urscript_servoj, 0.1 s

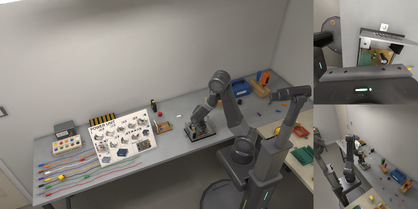R joints -41 35 116 0 29 117, 354 173 49, 0 0 -100, 97 25 0, 0. Torso joints 502. Base. Camera -722 775 1470, 71 -20 -67, -34 -94 -8
servoj([-0.7232, 0.6125, 2.0316, -0.0033, 0.4979, 2.0424])
rq_move(255)
set_torso([0.502])
set_base([0.000, 0.000, 0.0000])

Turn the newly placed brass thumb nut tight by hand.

servoj([-0.7251, 0.6130, 2.0344, -0.0055, 0.4944, 1.5229])
rq_move(254)
set_base([0.000, 0.000, 0.0001])
